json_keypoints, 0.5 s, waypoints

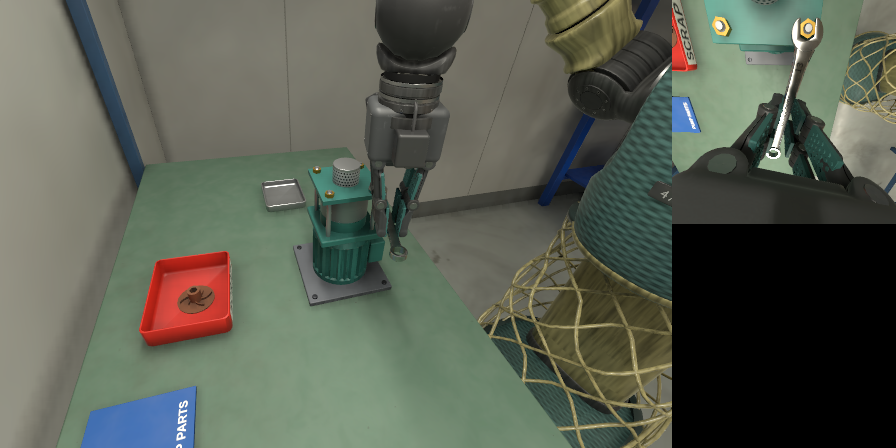R 643 -127 982, -1 3 -100, -91 41 2, 13. Camera 869 150 1234, -37 -70 -61, -90 43 5
{"arm": {"points": [644.5, -130.5, 1102.4, 658.4, -134.3, 982.1, 627.9, -120.6, 982.8]}}

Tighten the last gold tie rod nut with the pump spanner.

{"arm": {"points": [671.5, -147.3, 1102.2, 679.4, -153.0, 982.2, 665.3, -138.8, 982.3]}}
